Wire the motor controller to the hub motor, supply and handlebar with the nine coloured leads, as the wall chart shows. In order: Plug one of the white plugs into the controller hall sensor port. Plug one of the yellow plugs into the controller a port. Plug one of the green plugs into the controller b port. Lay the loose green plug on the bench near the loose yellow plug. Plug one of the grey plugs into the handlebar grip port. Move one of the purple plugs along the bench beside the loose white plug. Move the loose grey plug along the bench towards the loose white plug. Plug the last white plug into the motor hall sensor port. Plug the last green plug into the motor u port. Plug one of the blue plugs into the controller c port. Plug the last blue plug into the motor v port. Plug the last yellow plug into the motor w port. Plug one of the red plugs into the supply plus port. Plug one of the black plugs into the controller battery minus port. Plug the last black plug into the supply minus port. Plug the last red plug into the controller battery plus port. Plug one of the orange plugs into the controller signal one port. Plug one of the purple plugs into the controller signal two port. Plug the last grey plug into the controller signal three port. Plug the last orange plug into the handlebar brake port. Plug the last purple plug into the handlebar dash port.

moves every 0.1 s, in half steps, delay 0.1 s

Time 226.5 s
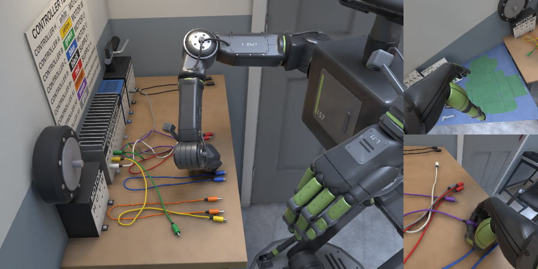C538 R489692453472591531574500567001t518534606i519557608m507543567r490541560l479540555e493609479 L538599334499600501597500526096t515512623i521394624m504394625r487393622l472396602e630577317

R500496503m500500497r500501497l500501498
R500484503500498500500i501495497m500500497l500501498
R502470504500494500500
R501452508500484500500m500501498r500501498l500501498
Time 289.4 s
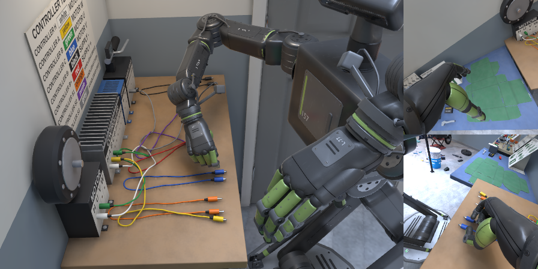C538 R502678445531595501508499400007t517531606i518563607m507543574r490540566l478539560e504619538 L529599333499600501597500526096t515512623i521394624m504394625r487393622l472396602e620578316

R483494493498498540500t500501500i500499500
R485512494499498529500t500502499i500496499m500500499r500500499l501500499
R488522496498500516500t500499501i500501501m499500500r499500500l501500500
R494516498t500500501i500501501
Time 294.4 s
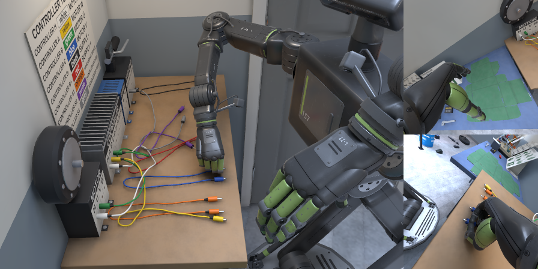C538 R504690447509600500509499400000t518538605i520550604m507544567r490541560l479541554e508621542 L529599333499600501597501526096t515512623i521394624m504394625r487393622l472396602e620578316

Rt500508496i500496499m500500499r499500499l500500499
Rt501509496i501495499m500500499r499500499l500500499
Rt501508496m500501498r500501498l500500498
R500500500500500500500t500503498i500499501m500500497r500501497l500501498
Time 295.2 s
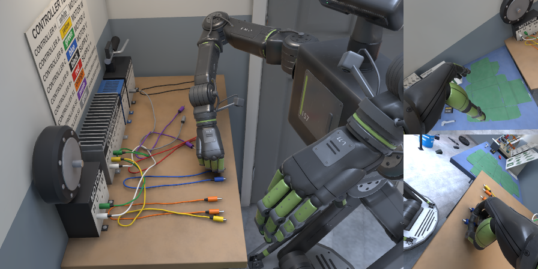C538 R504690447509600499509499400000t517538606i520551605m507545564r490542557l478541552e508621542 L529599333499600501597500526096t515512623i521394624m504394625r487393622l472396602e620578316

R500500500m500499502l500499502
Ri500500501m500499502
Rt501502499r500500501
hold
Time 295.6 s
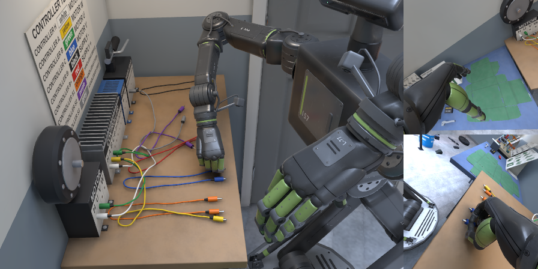C538 R504690447509600499509499400000t517538606i520551606m507544567r490541560l478540554e508621542 L529599333499600501597500526096t515512623i521394624m504394625r487393622l472396602e620578316

Rt500501499i499501501l501500501
R498504503t500497500i499507502m500500502r500500502l501500502
Rt500490500i498514502r500498503l500500503
R498504503t500490499i498517502m500500502r500498504l500500503
Rt500490501i498515502m500500502
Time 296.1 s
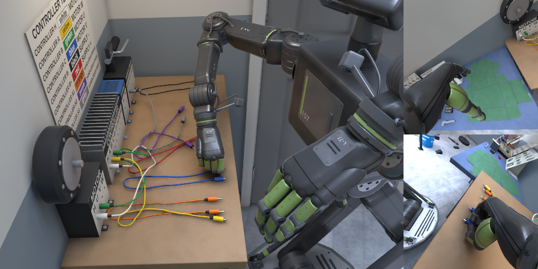C538 R504690447509600499509498400003t517533606i519559605m507544570r490540563l479540557e508621542 L529599333499600501597501526096t515512623i521394624m504394625r487393622l472396602e620578316

Rt500495501i498511503m499500505r500500502l500500502
Rt500497501i498507503
Ri499501501r500501501l500499501
hold
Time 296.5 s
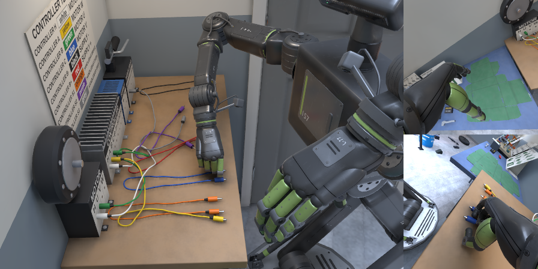C538 R504691447509600499509499400017t517526607i517572608m506543574r490540565l478540559e508621542 L529599333499600501597500526096t515512623i521394624m504394625r487393622l472396602e620578316

Ri500498500
R500494503i500498500
R500482503i500498499
R500470500i500498499
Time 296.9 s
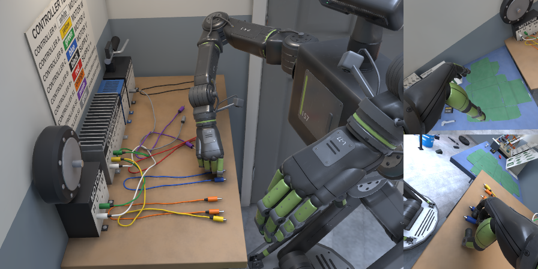C538 R504690448509600500509499400017t517525607i517570608m506543575r490540566l478539559e508621543 L529599333499600501597500526096t515512623i521394624m504394625r487393622l472396602e620578316

R500458500
R502460501
R502478501
hold
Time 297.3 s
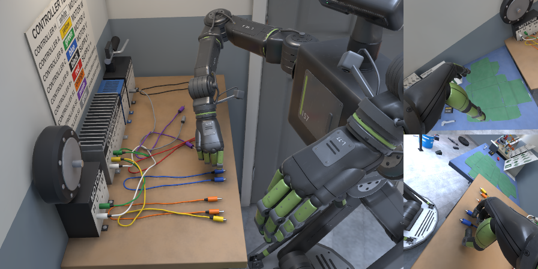C538 R504682448508600499509499400016t517525607i517569608m506543575r490540566l478539559e509618544 L529599333499600501597500526096t515512623i521394624m504394625r487393622l472396602e620578316

R500498500
hold
R500492500
R497474500
R495464497502498494500
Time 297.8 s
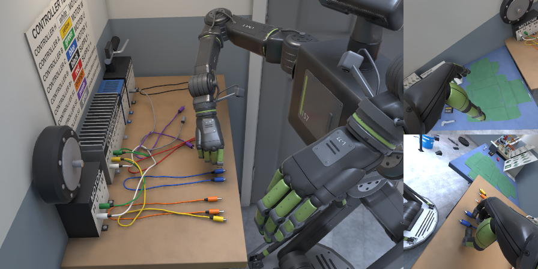C538 R504681448509600499509499400016t517525607i517569608m506543575r490540566l478539559e509618544 L529599333499600501597500526096t515512623i521394624m504394625r487393622l472396602e620578316

R494472488505494479500
R494496481507490466500
R494530484507488459500
R497552490506488460500
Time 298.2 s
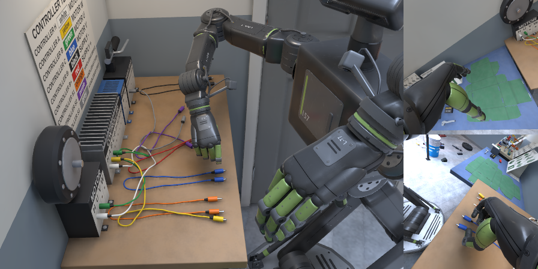C538 R503678445526597504514500401016t517525607i517569608m506543575r490540566l478539559e502619536 L529599333499600501597501526096t515512623i521394624m504394625r487393622l472396602e620578316

R500554497504492473500
R501542498504498488500
R502520501
hold
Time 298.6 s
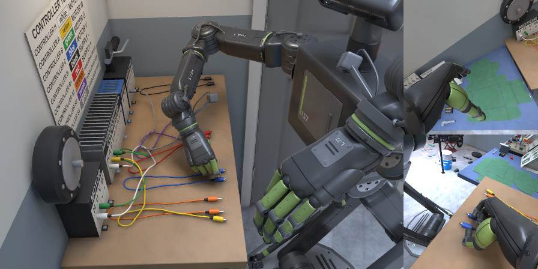C538 R504688444542590509519501402016t517525607i517569608m506543575r490540566l478539559e499624531 L528599333499600501597500526096t515512623i521394624m504394625r487393622l472396602e620578316

R500498503499500502500
R502498501
hold
R500496503t500504500i500495500
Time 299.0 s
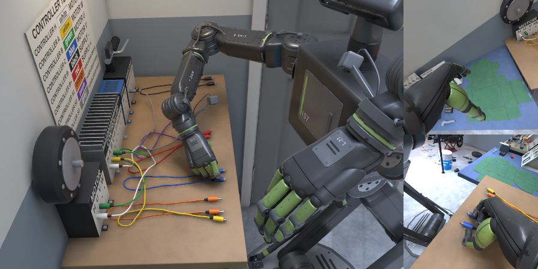C538 R504688444542590508519500402016t517525607i517569608m506543575r490540566l478539559e499624532 L529599333499600501597500526096t515512623i521394624m504394625r487393622l472396602e620578316

R501494506
R503494507t500504500
R503502507t500499500i500499500
R502510504t500502498i501496498m500500499r500500499l501500499
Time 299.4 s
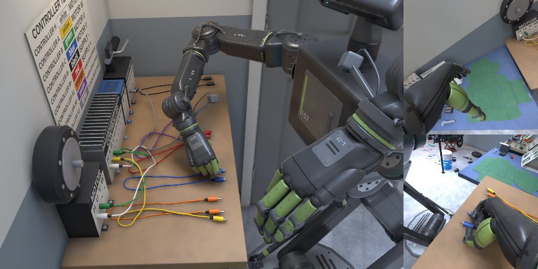C538 R504688445542591508519500402010t517529607i517565608m506543574r490540566l478539559e499624532 L529599333499600501597500526096t515512623i521394624m504394625r487393622l472396602e620578316

R500514503t500499500i500499500m501500500r500500501l501500500
R500510503t500504498i501494498m500500498r500500499l500500499
R500508507t500500501i500500501m500500501r500500501l500500501
R498506513t500501501i500501501
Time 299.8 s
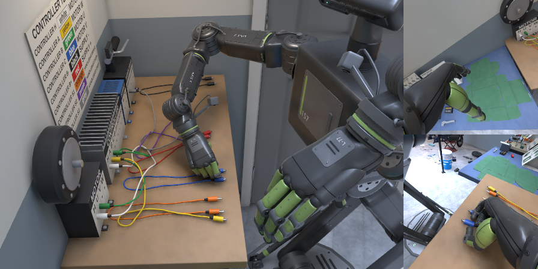C538 R504690446542591508519500402006t517531605i518561607m506543573r490540565l479539559e500625533 L529599333499600501597500526096t515512623i521394624m504394625r487393622l472396602e620578316

R498506516
R498506516
R498504513
R499504512
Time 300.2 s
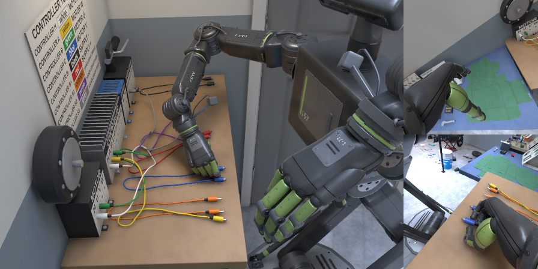C538 R503692449542591508519500402008t517531607i518563608m506543575r490540566l479539560e501626534 L529599333499600501597500526096t515512623i521394624m504394625r487393622l472396602e620578316

R500502507
hold
hold
R501500498t500503500i500496500
R502502497t500505500i500495500
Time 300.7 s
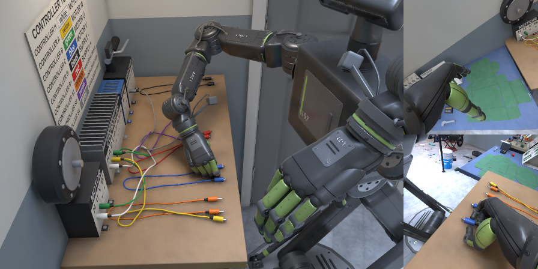C538 R503692450542591508519500402007t517531607i518563608m506543575r490540566l479539560e502626535 L529599333499600501597500526096t515512623i521394624m504394625r487393622l472396602e620578316

Ri500495500
R500500500i501494500
Rt501500498i501497498m500500499r500500499
Rt501505496i502493495m500500497r500500497l500500498
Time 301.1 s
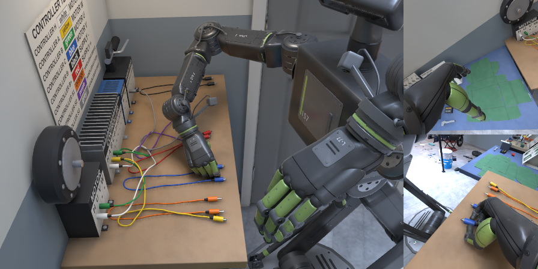C538 R503692449542591508519500402002t517534607i518559609m506543575r490540566l479539560e501626534 L529599333499600501597500526096t515512623i521394624m504394625r487393622l472396602e620578316

Rt501511494i502490493
Rt501511494m500500497r500500497l501500497
Rt501512494i501489495m500500497r500500497
Rm500500497r500500497l501501497
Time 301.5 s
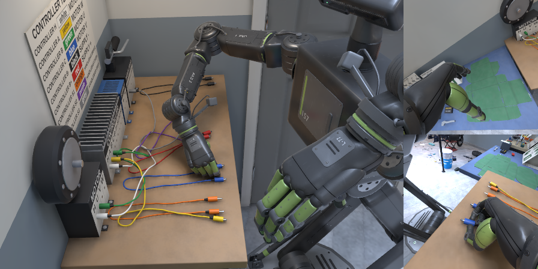C538 R503693449542591508519500402001t518534605i519557607m506543571r490540563l479539557e501626534 L529599333499600501597500526096t515512623i521394624m504394625r487393622l472396602e620578316

Rm500500497r500500497
R502496501t502514493i503487493m500500497r500500497l500500498
R502476501t503519489i504483489m500500497l500500498
R499454502502496501500t503520488i504482488m500500497r500501497l500500498e497474500
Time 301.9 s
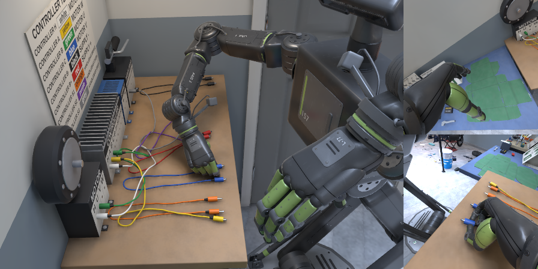C538 R503692449542590508519501402001t518535606i518557607m506543567r491540559l479540554e501625535 L529599333499600501597500526096t515512623i521394624m504394625r487393622l472396602e620578316

R492440501504476501500t503521487i504481488m500500497l500501498
R482434502509454501500m500501498
R470440504511442505500
R462450505513436506500i504481487m500501499r499501499l500501499
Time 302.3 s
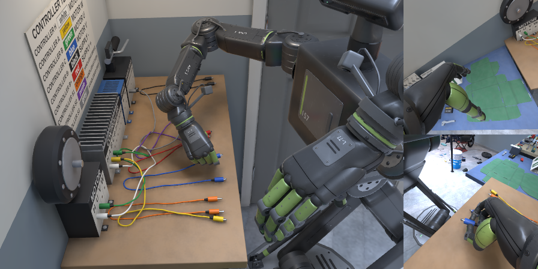C538 R500679450537591521540505409000t518535606i519557608m506544564r491541557l479541552e495619527 L529599333499600501597500526096t515512623i521394624m504394625r487393622l472396602e620578316

R458466507510434507500
R455476508509434509500
R455484508510434510500
R457490509509434511500
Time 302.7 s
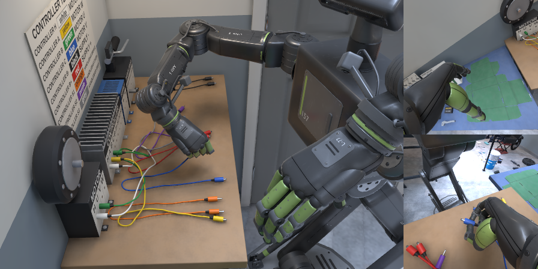C538 R490673452516590541577514438001t518535606i519557608m506545563r490542556l478542551e487615511 L528599333499600501597500526096t515512623i521394624m504394625r487393622l472396602e620578316

R459496510506434512500
R459498510504434512500
R460498511502434514500e494468464
R460498511502436514500e498452469
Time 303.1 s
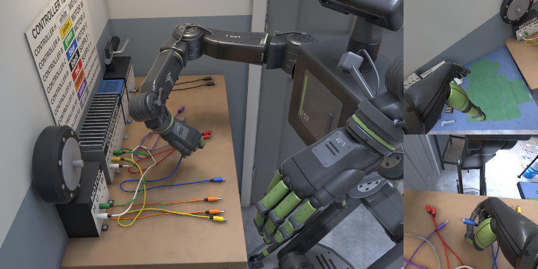C538 R480672454487588545596523483001t518535606i519557608m506545563r490542556l478542551e485611501 L528599333499600501597500526096t515512623i521394624m504394625r487393622l472396602e620578316

R462498512501436513500e500452476
R462500512496436512500e503464490
R459500513495434511500e505476506
R458500514495434511500
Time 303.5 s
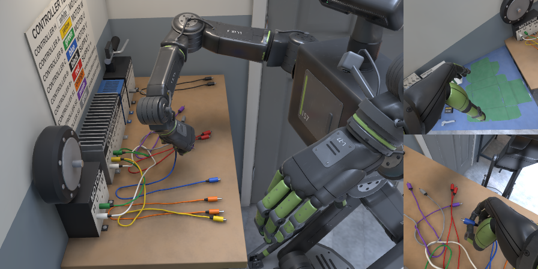C538 R470672455459586531590532529001t518535606i519557608m506545563r490542556l478542551e485603499 L529599333499600501597500526096t515512623i521394624m504394625r487393622l472396602e620578316

R458498514492436511500
R458498514492436511500
R455498515491434509500
R454500514490436507500
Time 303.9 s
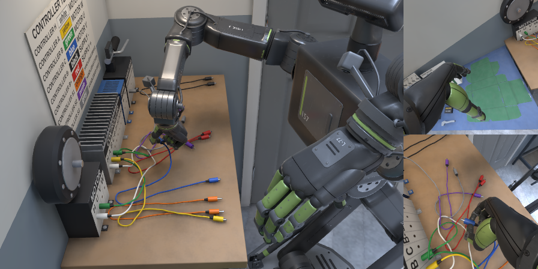C538 R459672457444583502563541565001t518535606i519557608m506545563r490542556l478542551e488601507 L529599333499600501597500526096t515512623i521394624m504394625r487393622l472396602e620578316

R448504515488436506500
R445508515488436504500
R442516516488438504500
R444524514489444502500
